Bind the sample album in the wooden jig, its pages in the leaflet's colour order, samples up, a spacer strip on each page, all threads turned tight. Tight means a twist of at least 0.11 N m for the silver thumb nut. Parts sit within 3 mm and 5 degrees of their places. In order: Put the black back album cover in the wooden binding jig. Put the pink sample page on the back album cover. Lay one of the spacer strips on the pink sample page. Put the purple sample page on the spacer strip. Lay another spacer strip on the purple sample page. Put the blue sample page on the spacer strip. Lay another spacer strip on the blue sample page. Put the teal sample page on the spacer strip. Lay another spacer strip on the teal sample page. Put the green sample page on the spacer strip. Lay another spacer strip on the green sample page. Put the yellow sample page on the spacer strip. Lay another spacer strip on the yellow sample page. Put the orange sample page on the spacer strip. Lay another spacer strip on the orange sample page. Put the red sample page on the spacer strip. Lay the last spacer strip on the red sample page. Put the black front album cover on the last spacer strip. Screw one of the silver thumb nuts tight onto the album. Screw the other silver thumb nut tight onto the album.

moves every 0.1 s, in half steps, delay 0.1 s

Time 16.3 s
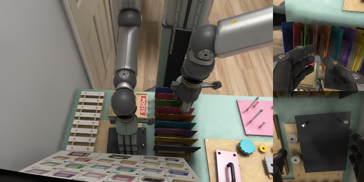C554 R485686327502600500500500400124t500428645i523571647m500570647r477570647e487620417 L534653345501599512494512401015t500517645i523485647m500485647r477485646e593539322

R500508503
hold
R500498500500498500500
hold
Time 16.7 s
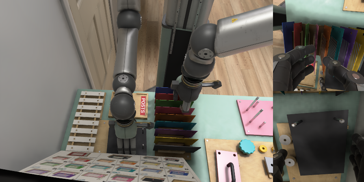C554 R485688327502600500500500400124t500428645i523571647m500570647r477570647e487620417 L534653346501599512494512401015t500517645i523485647m500485647r477485646e593539322

hold
hold
R501506501499502501500t500501500i500499500m500499500r500499500
R501516501499504501500t500503501
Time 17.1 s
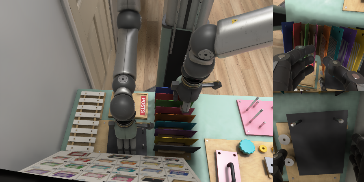C554 R485688326502600500500500400124t500428645i523571647m500570647r477570647e487620416 L534653345501599512494512401015t500517645i523485647m500485647r477485646e593539322

R501520501t500501500
R501518501t500502500i500499500
R501510501t500499500i500500499
Rt500499500
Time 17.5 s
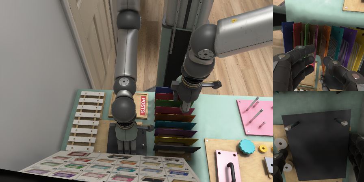C554 R485692326501600500499500400121t500430646i523569647m500569647r477569647e487620416 L534653345501599512494512401015t500517645i523485647m500485647r477485646e593539322

Ri500501500
Rt500500499
Rt500501499i500497500m500499499r500499499
Rt500504499i500495500m500496499r500496499
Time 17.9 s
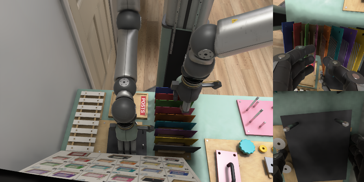C554 R485692326501600500499500400122t500429645i523569647m500569647r477569647e487620416 L534653345501599512494512401015t500517645i523485647m500485647r477485646e593539322

Rt500505500i500495500m500496500r500496500
Ri500495500m500495500r500495500
Rt500503500i500496500m500496500r500496500
Rt500500501i500499500m500499500r500499500
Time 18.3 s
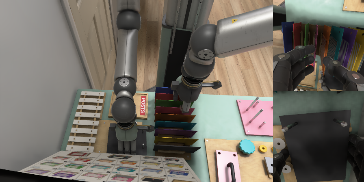C554 R485692326501600500499500400114t500433645i523564646m500564646r477564646e487620416 L534653345501599512494512401015t500517645i523485647m500485647r477485646e593539322

Rt500504502i500499501m500499501r500499501
Rt500509503i500498501m500498501r500498501
Ri500496501m500496501r500496501
R500500500t500509502i500494501m500494501r500494501
Rt500508501
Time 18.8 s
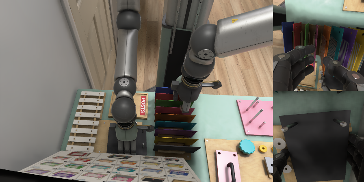C554 R485692326501600500499500400112t500434646i523563647m500563647r477564647e487620416 L534653346501599512494512401015t500517645i523485647m500485647r477485646e593539322

hold
Rt500509501
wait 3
R499500501
hold
hold
R500484503
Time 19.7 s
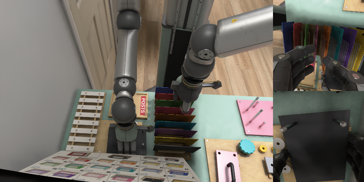C554 R485692326501600499499499400112t500433645i523563647m500563647r477563647e487620416 L534653345501599512494512401015t500517645i523485647m500485647r477485646e593539322

R500470508
R502466541500502497500
R503470581498504496500
R504480609498504496500
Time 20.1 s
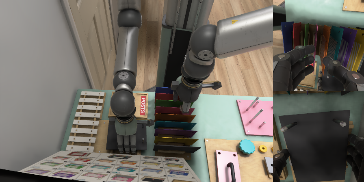C554 R485686335503600499498499400112t500433645i523563647m500563647r477563647e489622426 L534653345501599512494512401015t500517645i523485647m500485647r477485646e593539322

R504488620500504497500
R504494617500506497500
R503498605500506497500
R502510565
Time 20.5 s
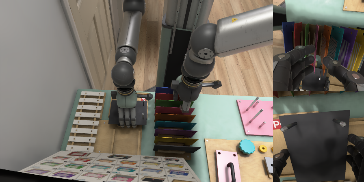C554 R486684359505600498494498400112t500433645i523563647m500563647r477563647e493623451 L534653346501599512494512401015t500517645i523485647m500485647r477485646e593539322

R501520528501500499500
R500516508
hold
hold
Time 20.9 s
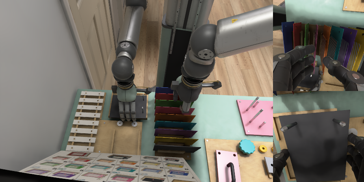C554 R486688363506600498494499400112t500433645i523563647m500563647r477563647e494622454 L534653345501599512494512401015t500517645i523485647m500485647r477485646e593539322

hold
hold
hold
R503498511499500499500
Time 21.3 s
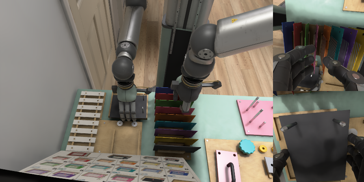C554 R486688363506600498494499400112t500433645i523563647m500563647r477563647e494622454 L534653346501599512494512401015t500517645i523485647m500485647r477485646e593539322

R505498521496502496500
R505502527496502496500
R503506525496500499500
R502510516
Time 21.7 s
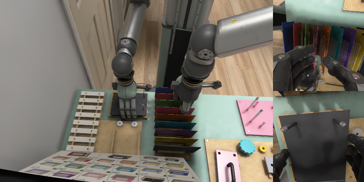C554 R487688368508600495493496400112t500433645i523563647m500563647r477563647e499621459 L534653346501599512494512401015t500517645i523485647m500485647r477485646e593539322

R500510506499500499500
R499506504
R499502507
R499500504503500500500
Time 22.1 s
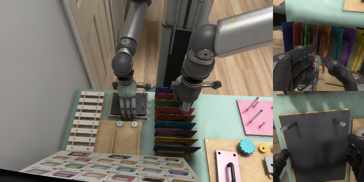C554 R487690369509599495493496400112t500433645i523563647m500563647r477563647e500620460 L534653345501599512494512401015t500517645i523485647m500485647r477485646e593539322

R499500501506500500500
R496500502
R493500502
R496498502
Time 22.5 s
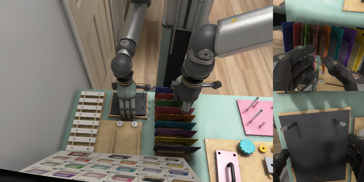C554 R486690369509600498493498400112t500433645i523563647m500563647r477563647e499621458 L534653345501599512494512401015t500517645i523485647m500485647r477485646e593539322

hold
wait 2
R500500500t500505501i500498500m500498500r500498500
Rt500501500i500500501m500500501r500500501
Rt500499500i500501500m500501500r500501500
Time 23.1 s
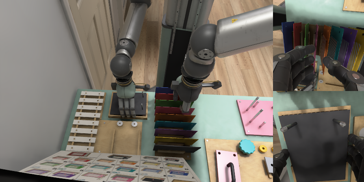C554 R486691368509600497493498400112t500433645i523563647m500563647r477563647e499621458 L534653345501599512494512401015t500517645i523485647m500485647r477485646e593539322

hold
Rt500499500i500501500m500501500r500501500
R500496503t500498500i500502500m500502500r500502500
R500494503t500495500i500506500m500506500r500506500
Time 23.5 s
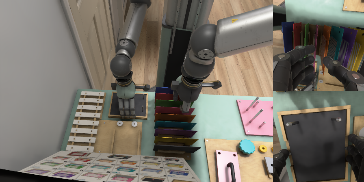C554 R486690368509600497493498400115t500432645i523564647m500565647r477565647e499621458 L534653345501599512494512401015t500517645i523485647m500485647r477485646e593539322

R501492501t500495501i500507500m500507500r500507500
R503484500500500503500t500495501i500507500m500507500r500507500
R507478501502500504500t500496500
R513488501503498511500i500502500m500502500
